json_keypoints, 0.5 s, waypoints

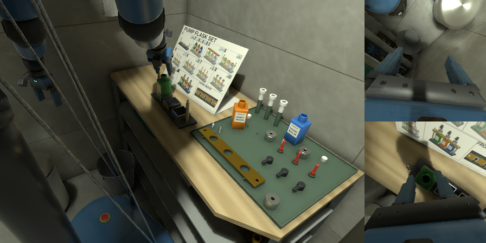R 527 168 870, 39 18 -90, 43 -90 0, 46. L 144 510 743, 0 0 -100, -30 95 0, 94. Base. Camera -111 -480 1290, 61 51 -61, 66 -75 2
{"right": {"points": [480.1, 146.3, 978.1, 512.5, 198.4, 869.8, 540.7, 138.5, 869.7]}, "left": {"points": [144.0, 510.7, 863.5, 126.9, 564.9, 743.4, 160.9, 456.1, 743.5]}, "base": [0.0, 0.0, 0.000]}

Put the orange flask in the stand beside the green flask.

{"right": {"points": [505.8, 54.5, 1011.8, 533.7, 95.3, 897.6, 550.3, 31.1, 898.0]}, "left": {"points": [143.7, 510.3, 863.8, 126.7, 564.6, 743.7, 160.7, 455.7, 743.8]}}
